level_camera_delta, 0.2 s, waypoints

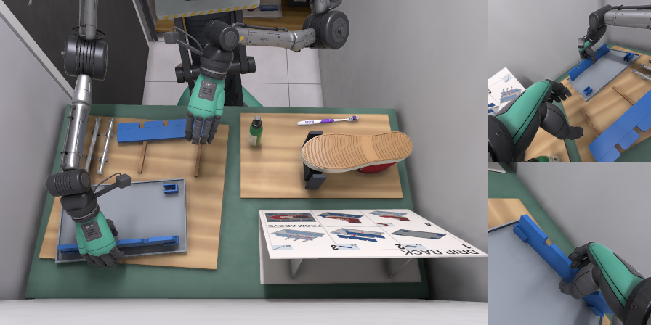R -298 860 111, -1 100 -2, 32 -1 -95, 40, tips 15 19 124, 21 74 126, 4 74 125, -12 75 122, -28 77 109. L -100 734 386, -19 98 -9, 15 12 98, 71, tips 15 -4 124, 21 -90 126, 4 -90 126, -13 -91 122, -28 -93 108. Base. Camera 911, 2 93 36, 100 -3 0

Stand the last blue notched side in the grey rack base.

R500490500499500500499t500500500i500500500m500500500r500500500l500500500 L501500499501499500499t500500500i500500500m500500500r500500500l500500500 B500499500
